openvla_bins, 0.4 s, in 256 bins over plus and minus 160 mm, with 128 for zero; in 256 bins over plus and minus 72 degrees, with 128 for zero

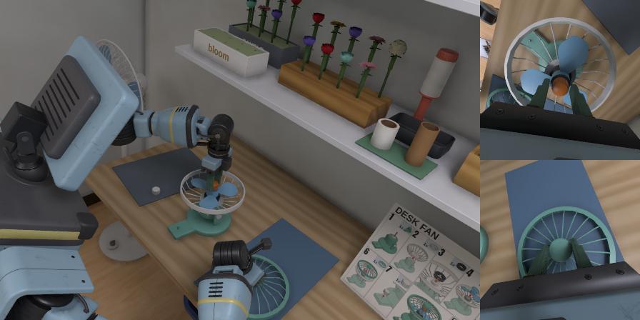R 44 331 1113, 32 47 82, 66 51 -55, 41. L -86 77 1252, -14 81 57, 45 -46 77, 40. Base. Camera 967, 14 -80 -58

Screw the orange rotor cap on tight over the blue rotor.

128 128 128 128 128 128 73 128 128 128 128 129 129 0 128 128 128
